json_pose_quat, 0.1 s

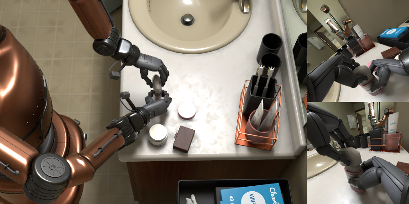R 559 17 53, 1 87 -50, 100 0 1, 19, tips 13 23 104, 14 55 105, 0 55 104, -8 34 50. L 556 16 116, 20 -26 -94, -98 -3 -20, 19, tips 16 -24 104, 17 -55 106, 2 -55 105, -11 -52 102. Camera 561 -659 1312, -1 45 -89, 100 -1 -2
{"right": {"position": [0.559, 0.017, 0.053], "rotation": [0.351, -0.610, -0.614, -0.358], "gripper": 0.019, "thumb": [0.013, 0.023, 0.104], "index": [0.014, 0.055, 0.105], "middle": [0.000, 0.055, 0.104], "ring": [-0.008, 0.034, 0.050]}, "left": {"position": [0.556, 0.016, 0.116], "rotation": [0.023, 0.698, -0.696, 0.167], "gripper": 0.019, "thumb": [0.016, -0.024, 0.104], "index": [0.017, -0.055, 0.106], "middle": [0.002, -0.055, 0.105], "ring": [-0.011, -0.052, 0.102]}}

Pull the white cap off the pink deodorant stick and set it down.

{"right": {"position": [0.557, 0.016, 0.045], "rotation": [0.354, -0.615, -0.611, -0.350], "gripper": 0.004, "thumb": [0.020, 0.066, 0.079], "index": [0.017, 0.032, 0.095], "middle": [0.005, 0.034, 0.094], "ring": [-0.008, 0.034, 0.049]}, "left": {"position": [0.556, 0.016, 0.125], "rotation": [0.024, 0.699, -0.695, 0.165], "gripper": 0.004, "thumb": [0.018, -0.062, 0.083], "index": [0.016, -0.030, 0.095], "middle": [0.004, -0.042, 0.100], "ring": [-0.010, -0.045, 0.100]}}
